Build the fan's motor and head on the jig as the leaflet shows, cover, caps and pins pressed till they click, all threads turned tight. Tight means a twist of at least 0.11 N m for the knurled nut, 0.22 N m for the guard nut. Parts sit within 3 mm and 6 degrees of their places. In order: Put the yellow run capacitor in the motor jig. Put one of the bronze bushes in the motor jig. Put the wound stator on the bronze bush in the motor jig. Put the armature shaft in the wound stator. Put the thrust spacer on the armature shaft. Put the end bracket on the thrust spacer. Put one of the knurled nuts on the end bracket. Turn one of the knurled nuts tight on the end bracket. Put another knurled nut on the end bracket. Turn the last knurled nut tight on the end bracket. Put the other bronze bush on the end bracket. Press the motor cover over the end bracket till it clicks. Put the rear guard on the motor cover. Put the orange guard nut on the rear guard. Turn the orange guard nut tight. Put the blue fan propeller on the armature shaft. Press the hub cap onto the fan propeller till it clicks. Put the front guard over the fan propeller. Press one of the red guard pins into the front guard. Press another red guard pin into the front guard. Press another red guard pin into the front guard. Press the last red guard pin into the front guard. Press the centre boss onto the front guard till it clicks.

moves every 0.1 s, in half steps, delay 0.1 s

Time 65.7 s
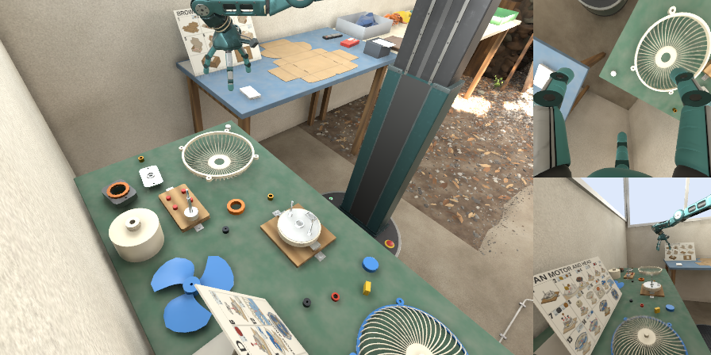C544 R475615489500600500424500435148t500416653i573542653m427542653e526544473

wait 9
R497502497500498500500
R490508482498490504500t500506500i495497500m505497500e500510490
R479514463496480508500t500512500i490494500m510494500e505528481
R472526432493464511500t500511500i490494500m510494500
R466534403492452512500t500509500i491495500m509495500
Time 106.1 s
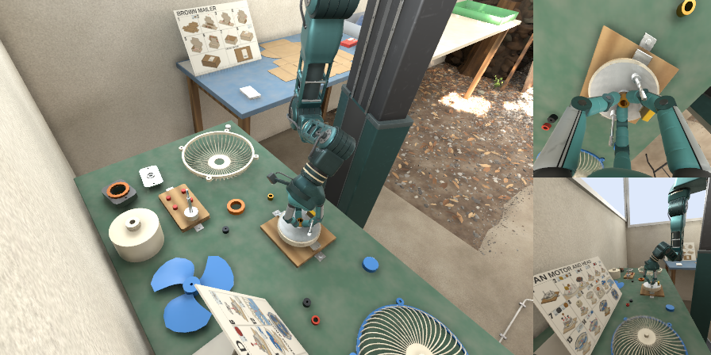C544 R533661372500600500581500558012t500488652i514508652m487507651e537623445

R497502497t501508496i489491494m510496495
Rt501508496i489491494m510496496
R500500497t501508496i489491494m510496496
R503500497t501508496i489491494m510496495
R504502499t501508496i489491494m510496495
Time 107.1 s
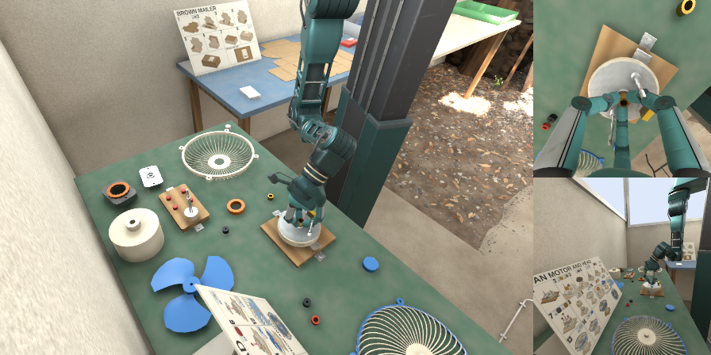C544 R533661373500600500581500558012t500488652i514508652m487507652e537623445

R497502505t501508496i489491494m510496495
R495502504t501508496i489491494m510496495
R496502501t501508496i489491494m510496495
R496502498t501508496i488490493m510496495
R497504497t501508496i488490492m510496495
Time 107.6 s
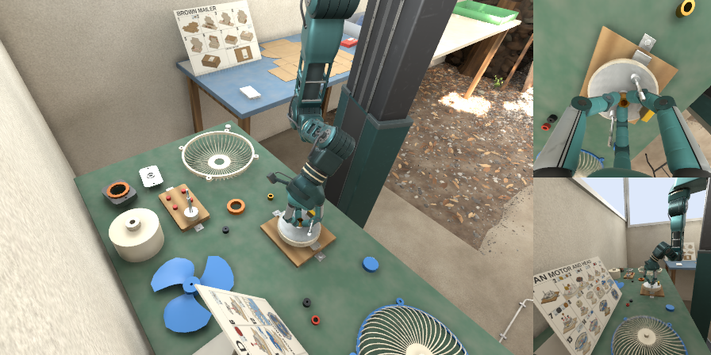C544 R533661373500600500581500558012t500488652i514508652m487507651e537623445

R500504497t501508496i489491493m510496495
R502502496t501508496i489491493m510496496
R503502497t501508496i489491493m509496496
Rt501508496i489490493m509497496
Rt501508496i489490493m509497496
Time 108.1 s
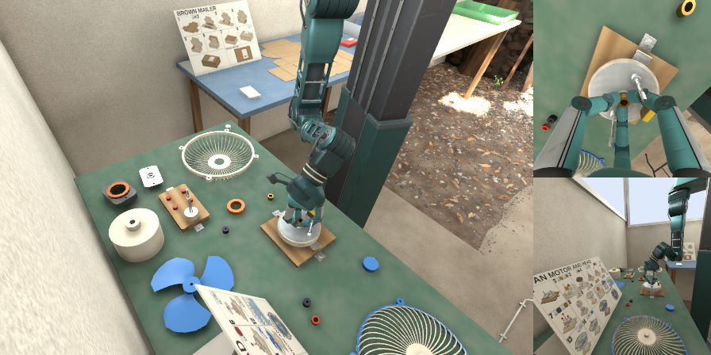C544 R533661373500600500581500558012t500488652i514508652m488507651e537623445

R503504500t501508496i488490493m509497496
Rt501508496i488490493m509497497
R500504500t501508496i488490493m508497497
Rt501508496i488490493m508497497
Rt501508496i488490493m508497497
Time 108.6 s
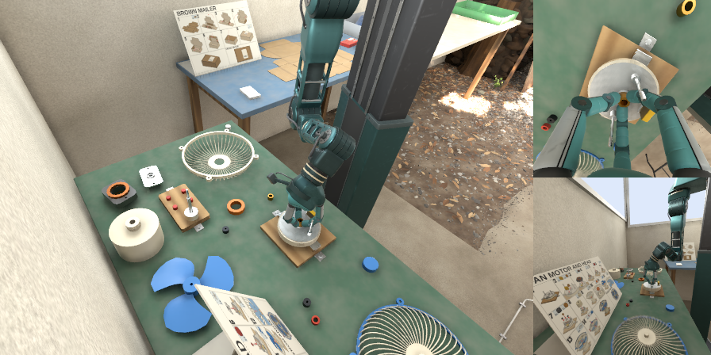C544 R533661373500600500581500558012t500488652i514508652m488507651e537623445

Rt501508496i488490492m508497497
Rt501508496i488490492m508498497
Rt501508496i488490492m508498497
R500498500t501508496i488490493m508498497
R500488500t501508496i488490493m508498497
R500486500t501508496i487489492m509497496
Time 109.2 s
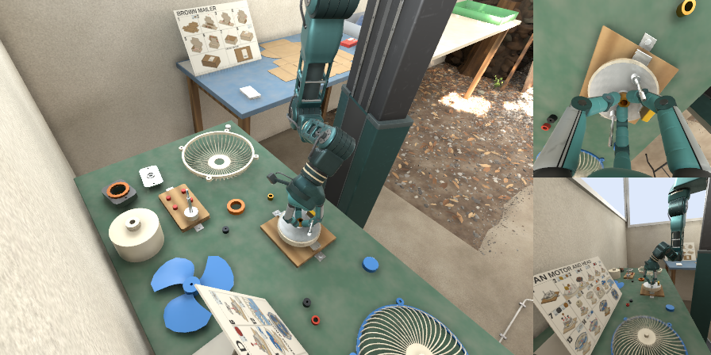C544 R533661373500600500581500558012t500488652i514508652m487507652e537623445

R500490500t501508496i488490492m509497496
Rt501508496i488490493m509497496
Rt501508496i489490493m509497496
Rt501508496i489490493m509497496
Rt501508496i489490493m509497496
Rt501508496i489490493m509497496
Rt501508496i489490493m509497496
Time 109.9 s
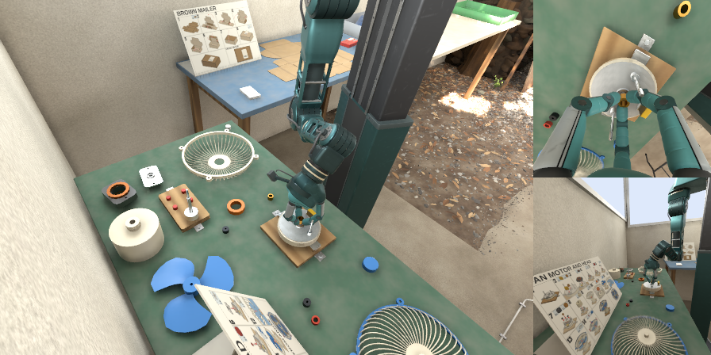C544 R533659373500600500581500558012t500488652i514508652m487508652e537623444

Rt501508496i489490493m509497496
R500502500t501508496i489490493m509497496
R500504500t501508496i489490493m509497496
R500506500t501508496i489490493m509497496
R500508500t501508496i489490493m509497496
R500508500t501508496i489490493m509497496
R500508500t501508496i489490493m509497496
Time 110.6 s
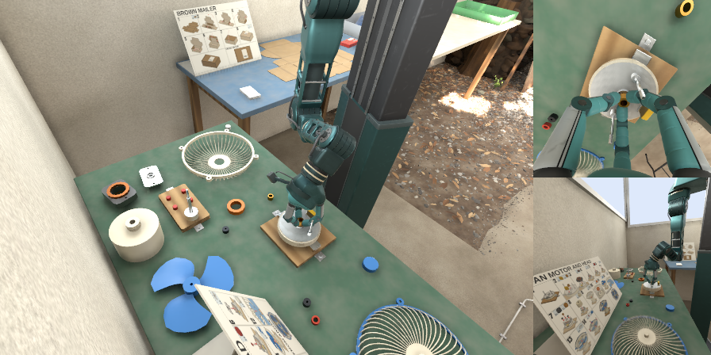C544 R533661373500600500581500558012t500488652i514508652m487508652e537623445

R500506500t501508496i489490493m509497496
R500500500t501508496i489490493m509497496
Rt501508496i489490493m509497496
Rt501508496i489490493m509497496
Rt501508496i489490493m509497496
Rt501508496i489490493m509497496
Rt501508496i489490493m509497496
Rt501508496i489490493m509497496
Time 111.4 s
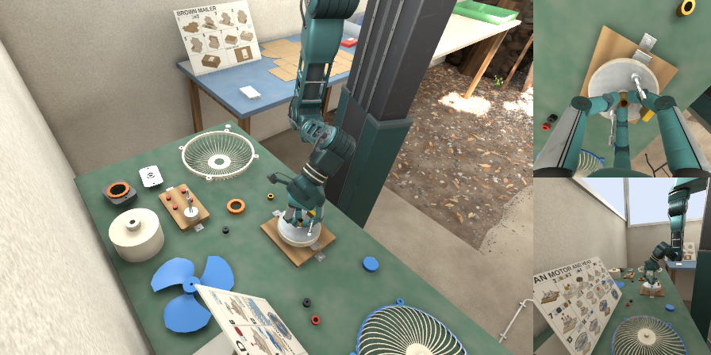C544 R533661373500600500581500558012t500488652i514508652m487508652e537623445

R500494500t501508496i489490493m509497496
R500488500t501508496i489490493m509497496
R500488500t501508496i489490493m509497496
R500492500t501508496i489490493m509497496
Rt501508496i489490493m509497496
Rt501508496i489490493m509497496
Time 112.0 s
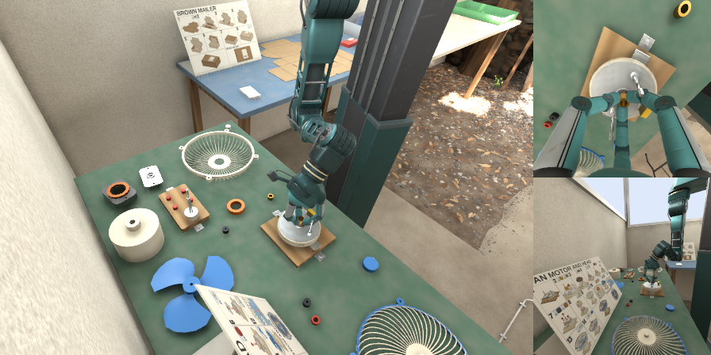C544 R533659373500600500581500558012t500488652i514508652m487508652e537623444

Rt501508496i489490493m509497496
Rt501508496i489490493m509497496
Rt501508496i489490493m509497496
Rt501508496i489490493m509497496
Rt501508496i489490493m509497496
R500502500t501508496i489490493m509497496
R500506500t501508496i489490493m509497496
R500508500t501508496i489490493m509497496
R500508500t501508496i489490493m509497496
R500508500t501508496i489490493m509497496
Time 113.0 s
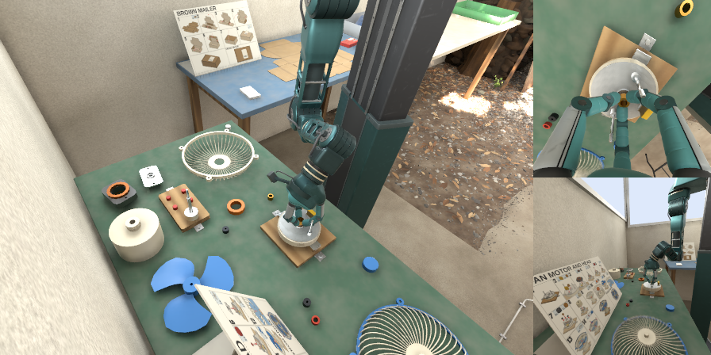C544 R533660372500600500581500558012t500488652i514508652m487508652e537623444

R500510500t501508496i489490493m509497496
Rt501508496i489490493m509497496
R500500500t501508496i489490493m509497496
Rt501508496i489490493m509497496
Rt501508496i489490493m509497496
Rt501508496i489490493m509497496
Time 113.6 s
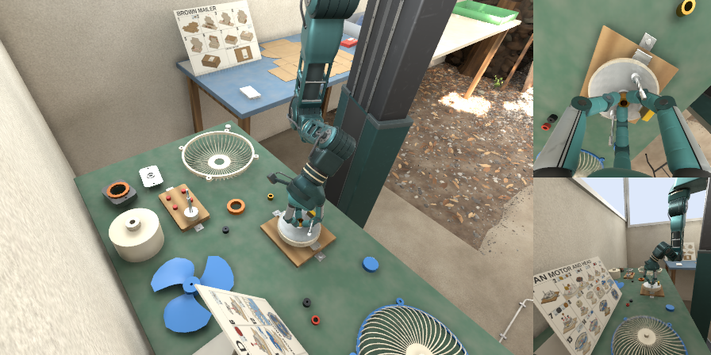C544 R533661372500600500581500558012t500488652i514508652m487507652e537623445

Rt501508496i489490493m509497496
Rt501508496i489490493m509497496
Rt501508496i489490493m509497496
R497500500t501508496i489490493m509497496
R494502499t501508496i489490493m509497496
R497502497t501508496i489490493m509497496
R502502496t501508496i489490493m509497496
R505502496t501508496i489490493m509497496
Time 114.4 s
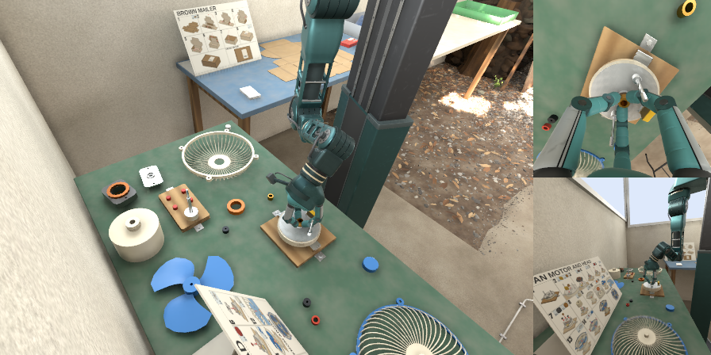C544 R533661372500600500581500558012t500488652i514508652m487507652e537623444

R507502499t501508496i489490493m509497496
R507502502499500498500t501508496i489490493m509497496
R505502506t501508496i489490493m509497496
R502502506t501508496i489490494m509497496
R501502507t501508496i489491494m509497496
